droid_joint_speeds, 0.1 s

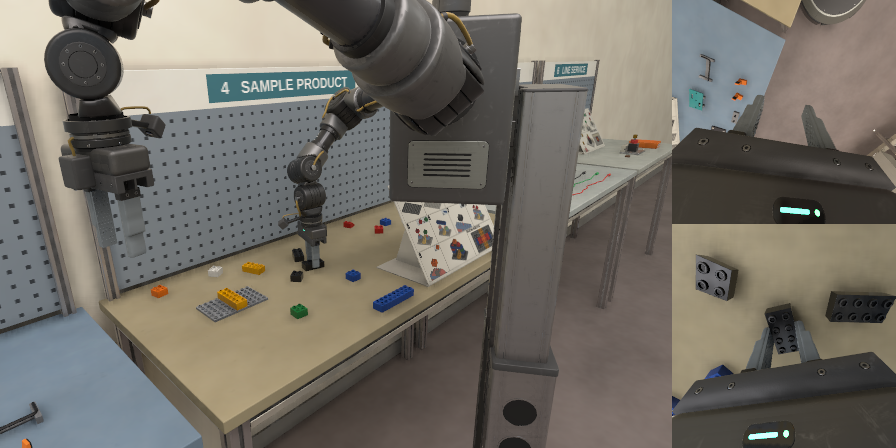R joints 75 44 -123 98 -47 -16 -80, 425 -351 21, 0 0 -100, 65 -76 0, 31. L joints 137 55 -136 117 -74 19 -146, 440 420 380, 0 0 -100, -93 36 0, 54. Torso joints 931. Base. Camera 53 870 575, 22 -92 -32, -97 -23 -3

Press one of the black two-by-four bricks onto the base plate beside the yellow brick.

[0.12, 0.06, 0.03, 0.15, -0.12, 0.00, 0.08, 1.00, 0.00, 0.01, 0.00, 0.00, 0.00, 0.00, 0.00, 0.51, 0.000, 0.000, 0.000, 0.00]
